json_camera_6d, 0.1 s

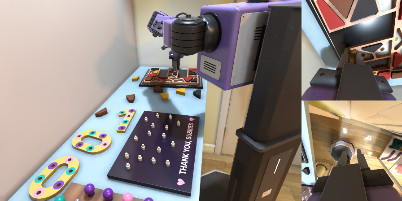R 576 -272 1098, 6 87 49, 99 -13 11, 33. L 168 -211 1244, 6 87 49, -63 41 -66, 23. Base. Camera 473, -6 -87 -49
{"right": {"position": [0.576, -0.272, 1.098], "rotation": [-0.161, -0.477, 0.864, 0.985, -0.130, 0.113], "gripper": 0.033}, "left": {"position": [0.168, -0.211, 1.244], "rotation": [0.778, 0.268, -0.568, -0.625, 0.413, -0.662], "gripper": 0.023}, "base": [0.000, 0.000, 0.000]}

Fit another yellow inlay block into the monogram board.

{"right": {"position": [0.576, -0.272, 1.098], "rotation": [-0.161, -0.477, 0.864, 0.985, -0.130, 0.113], "gripper": 0.033}, "left": {"position": [0.168, -0.211, 1.244], "rotation": [0.778, 0.267, -0.568, -0.625, 0.413, -0.662], "gripper": 0.038}, "base": [0.000, 0.000, 0.000]}
